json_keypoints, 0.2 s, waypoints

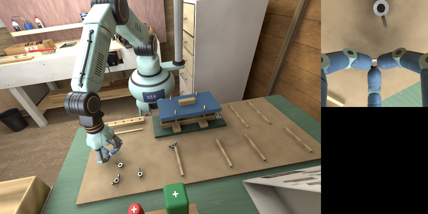R 526 -217 31, 0 0 -100, 31 -95 0, 10, tips 0 -13 132, 11 6 133, -12 7 132. Base. Camera 918 -15 522, -79 4 -61, 14 98 -11
{"arm": {"points": [525.7, -216.7, 150.9, 521.7, -202.3, 30.9, 530.9, -230.8, 30.9], "thumb": [0.0, -12.5, 132.2], "index": [11.1, 6.2, 132.6], "middle": [-11.8, 6.7, 132.4]}, "base": [0.0, 0.0, 0.000]}

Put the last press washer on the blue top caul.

{"arm": {"points": [518.1, -204.7, 186.9, 515.5, -195.0, 66.9, 521.6, -214.0, 66.9], "thumb": [0.0, -9.1, 129.7], "index": [5.9, 3.2, 128.8], "middle": [-6.8, 3.7, 128.7]}, "base": [0.0, -0.1, 0.000]}
